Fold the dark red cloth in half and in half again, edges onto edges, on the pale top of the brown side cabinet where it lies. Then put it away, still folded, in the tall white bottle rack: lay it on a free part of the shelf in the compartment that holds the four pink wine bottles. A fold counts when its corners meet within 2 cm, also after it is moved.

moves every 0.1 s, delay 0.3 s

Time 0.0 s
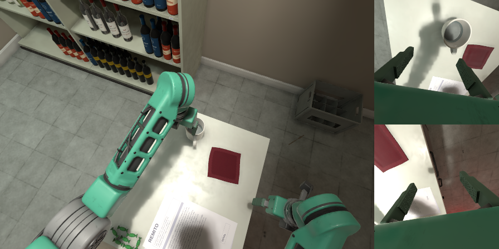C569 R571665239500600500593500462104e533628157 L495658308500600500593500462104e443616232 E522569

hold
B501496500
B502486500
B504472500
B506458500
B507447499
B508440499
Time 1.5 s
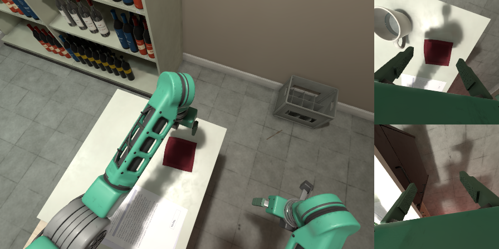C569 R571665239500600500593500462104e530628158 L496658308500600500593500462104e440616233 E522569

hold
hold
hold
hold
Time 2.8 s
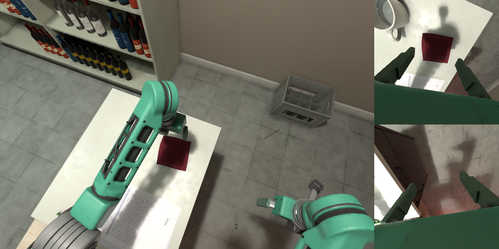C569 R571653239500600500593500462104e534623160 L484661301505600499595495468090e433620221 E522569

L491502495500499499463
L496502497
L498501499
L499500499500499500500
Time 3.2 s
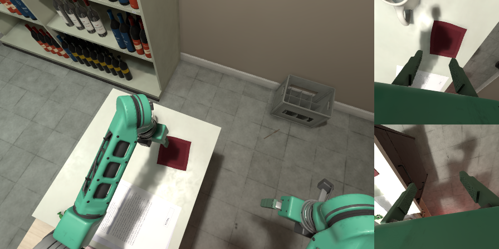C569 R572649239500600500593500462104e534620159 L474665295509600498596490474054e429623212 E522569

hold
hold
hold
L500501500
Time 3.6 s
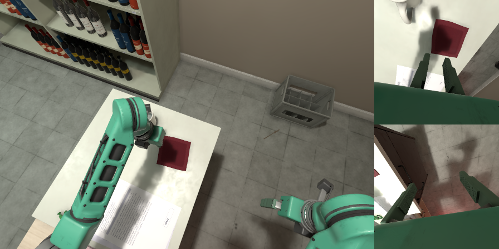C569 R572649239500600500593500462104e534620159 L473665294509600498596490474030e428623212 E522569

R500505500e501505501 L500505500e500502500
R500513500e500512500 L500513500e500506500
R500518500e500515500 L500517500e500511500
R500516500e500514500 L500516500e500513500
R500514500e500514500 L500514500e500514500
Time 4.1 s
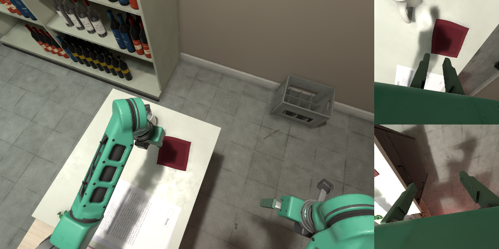C569 R572649239500600500593500462104e534620159 L473665294509600498596490474030e428623212 E522569

R500513500e500514500 L500514500e501514501
R500514500e500514500 L500514500e501514501
R500513500e501513501 L500513500e501514501
R500514500e501514501 L500514500e500514500
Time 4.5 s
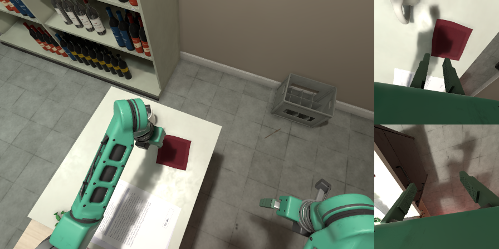C569 R572650239500600500593500462104e534621159 L473666294509600498596490474030e428622211 E522569

R500513500e501514501 L500514500e500514500
R500509500e501511501 L500509500e501512501
Re501505501 L500503500e501508501
Le500502501
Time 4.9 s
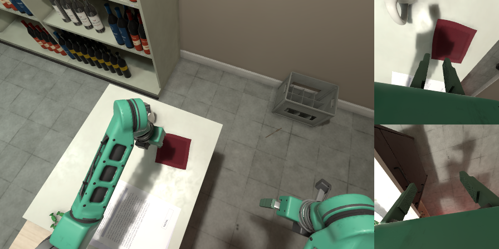C569 R571650239500600500593500462104e534621159 L473666294509600498596490474030e428622211 E522569

Re500500500 Le501500501
hold
hold
L500508502500499500500
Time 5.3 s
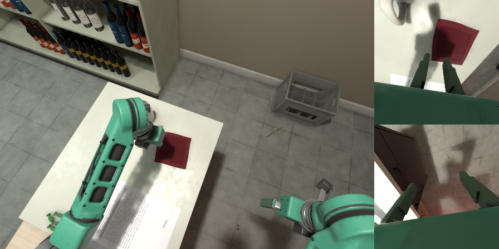C569 R571649239500600500593500462104e534620159 L473665294509600498596490474030e428622212 E522569

L500517503500498500500
L501528505500496500500
L501533507500495500500
L501534508500495499500
L500531507500496499500
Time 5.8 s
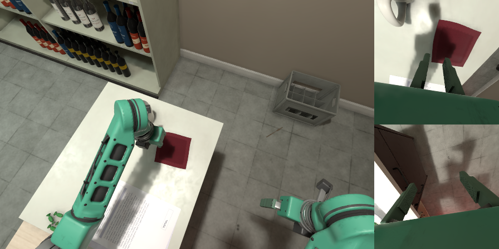C569 R571649239500600500593500462104e534620159 L473670295509600498597490476030e429624212 E522569

L500524504500497500500
L500517502
L501513501
L500511500
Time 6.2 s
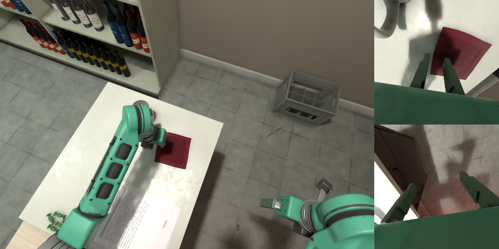C569 R571649239500600500593500462104e534620159 L473683298510599498598490482030e429627213 E522569

L500510500
hold
hold
L501506499500500499496
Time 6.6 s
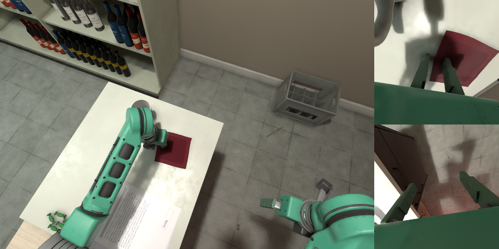C569 R571649239500600500593500462104e534620159 L474686298510600498598490483029e429627213 E522569

L501503499500500499491
L502503499
L503503499500501499486
L503502499
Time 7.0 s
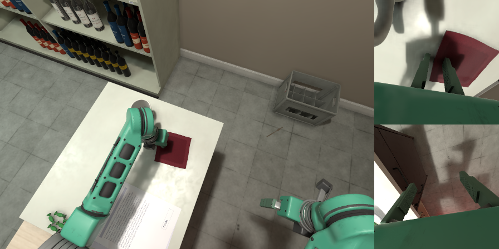C569 R571649239500600500593500462104e534620159 L474686298509600498598491484030e429627213 E522569

R500500500 L502501499500500499493
L503502499
L503502499
L504501499500500500497
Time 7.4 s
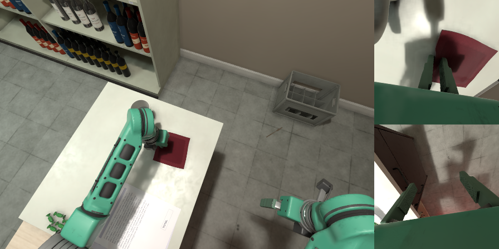C569 R571649239500600500593500462104e534620159 L474686298510600498598490483014e429627213 E522569

hold
L504502499
L503502499
L504502499
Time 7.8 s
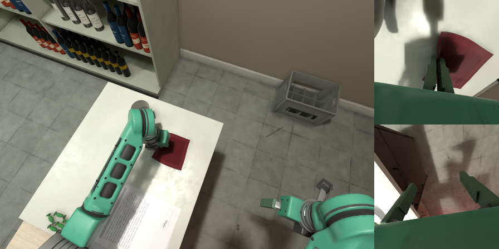C569 R572649239500600500593500462104e534620159 L476687298510599498598490484004e429627213 E522569

L503502498
hold
L501501499500501501500
L501494499500501504500
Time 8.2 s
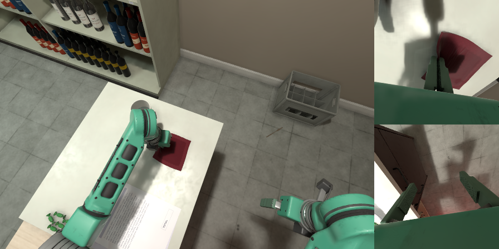C569 R572649239500600500593500462104e534620159 L477687298510599498598490484003e429628214 E522569

L503486499501500507500
L507479499502500511500
L510478498502500514500
L514480498502500516500
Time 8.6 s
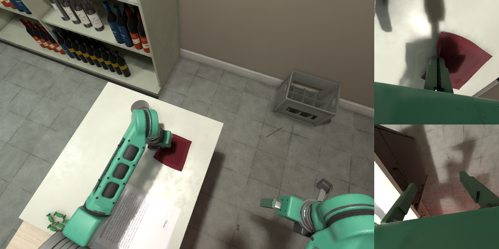C569 R572649239500600500593500462104e534620160 L477685297507600499598493483003e430627214 E522569

L517483498503500517500
L514488498502500513490
L509492498501500508500
L503496499500500504500
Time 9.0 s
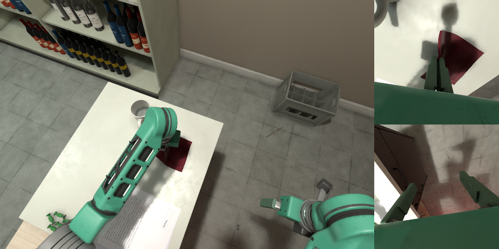C569 R572649239500600500593500462104e534620159 L482677297488599502598512483003e435624220 E522569

L502498499500500503500
hold
L501499500501500501500
L500500500
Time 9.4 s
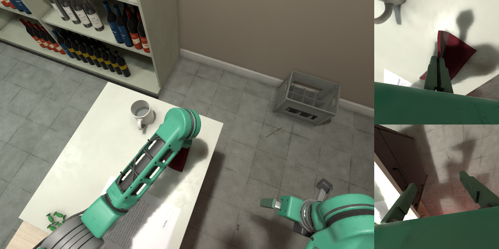C569 R572649239500600500593500462104e534620159 L485674296477597503596523483003e438623223 E522569

hold
hold
hold
hold
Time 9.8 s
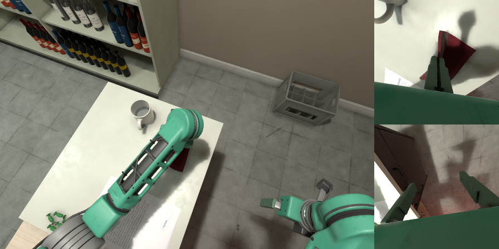C569 R572649239500600500593500462104e534620159 L485674296476597504596524484003e438623223 E522569

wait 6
L504502498500503501500
L509504495500506502500
L515507493501510503500
L518508491501513503500
L518512491500513501500
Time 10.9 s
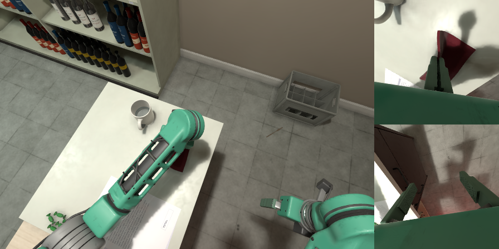C569 R572649239500600500593500462104e534620159 L487675295475597505595525480003e439623223 E522569

L517514491499510497500
L513512494498507495500
L508508496498505496500
L504505498
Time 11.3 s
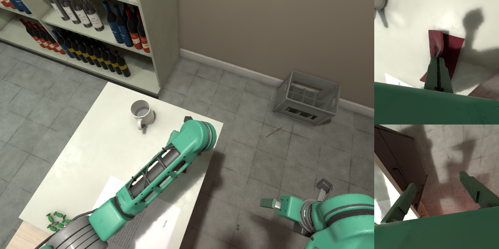C569 R572649239500600500593500462104e534620160 L494679292475596509590527465003e440624222 E522569

L502503499499501498500
L502502499500501499500
hold
hold
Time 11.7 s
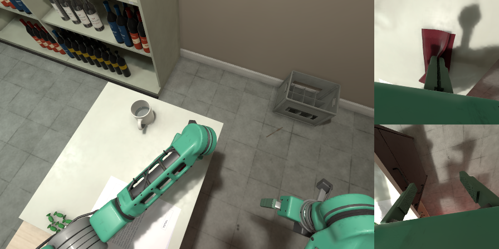C569 R572649239500600500593500462104e534620159 L497682290479598509589522461003e439625222 E522569

hold
hold
hold
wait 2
L499500500
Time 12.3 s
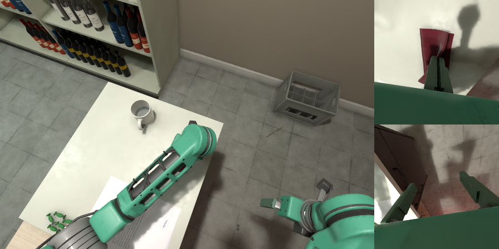C569 R572649239500600500593500462104e534620159 L497682290480598509589522461003e439625222 E522569

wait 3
L503501500499499498500
L506502499498497496500
L510504498497494493500
L512506498497493491500
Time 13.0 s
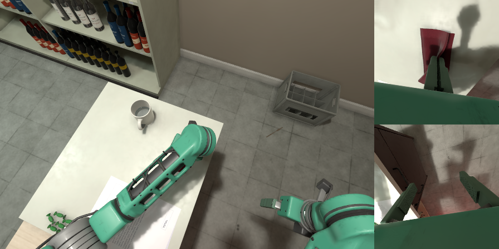C569 R572649239500600500593500462104e534620159 L497682290480598508590521461003e439625222 E522569

L511507498496494490500
L508507498496496490500
L504506499497498491500
L502505499498499493510
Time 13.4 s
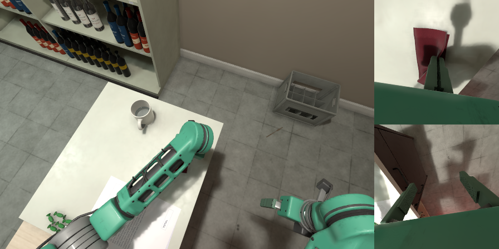C569 R572649239500600500593500462104e534620159 L501684289491600503594510468003e439626222 E522569

L502503499498500492506
L502502499497500491515
L502501499498500493500
L503500498499500497524
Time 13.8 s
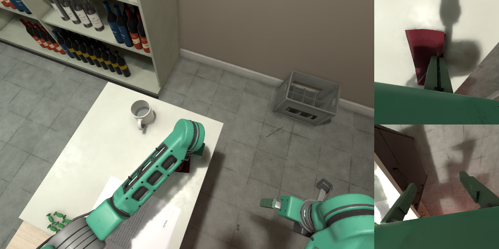C569 R572649239500600500593500462104e534620159 L502686289502600499595498470003e437627221 E522569

L505500497
L505500497500500500524
L504500498
L503501497
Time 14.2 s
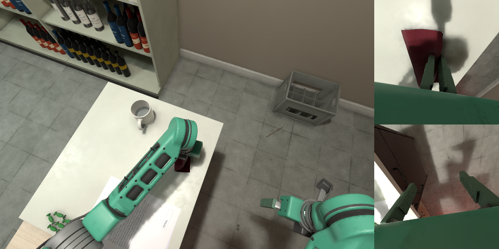C569 R572649239500600500593500462104e534620159 L504685289508600498595491470019e436628220 E522569

L503502497
L504499497
L503492497
L501483498
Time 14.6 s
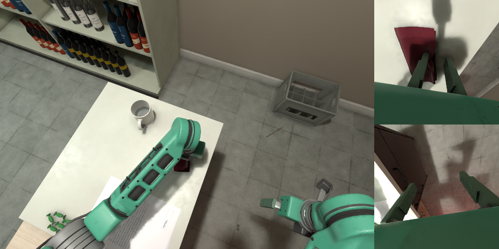C569 R572649239500600500593500462104e534620159 L506684288508600498595492470035e436627220 E522569

L499477497500501500500
Re500501500 L496477496500503501500e498492498
L496484495501509501500
L496491496502514501500
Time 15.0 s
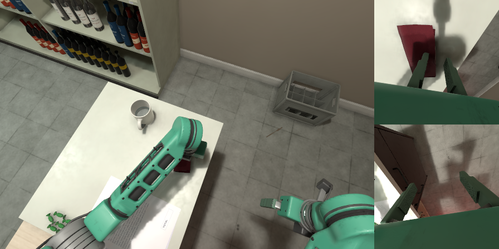C569 R572649239500600500593500462104e534620159 L506678287508600498595492470036e437627221 E522569

L496497496503517502500
L495497496503518502500
L495498495503518502500
L494498495503518502500
